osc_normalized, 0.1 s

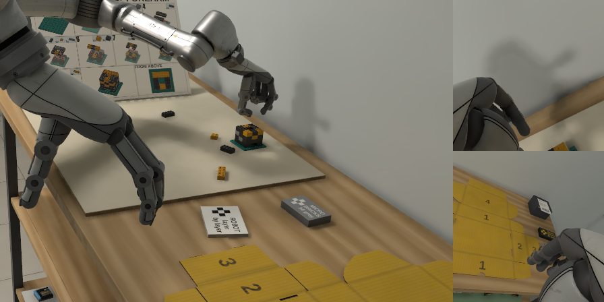R 492 -400 280, 0 0 -100, 100 0 0, 104, tips 9 -10 133, 25 112 135, 7 113 135, -11 113 131. L 707 467 80, 7 -5 -100, -82 -57 -3, 13, tips 16 -30 122, 18 -72 124, 7 -47 80, -11 -43 71. Base. Camera 619 -997 598, 2 92 -39, 100 2 8

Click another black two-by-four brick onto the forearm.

[0.000, 0.000, 0.000, 0.000, 0.000, 0.000, -1.00, 0.000, 0.000, 0.000, 0.000, 0.000, 0.000, 0.000, 0.000, 0.000, 0.000, 0.000, 0.000, -0.010, -0.005, -0.027, 0.000, 0.000, 0.000, 0.86, 0.003, -0.009, 0.000, 0.003, 0.009, 0.000, 0.000, 0.000, 0.000, 0.000, 0.000, 0.000, 0.000, 0.000, 0.000]
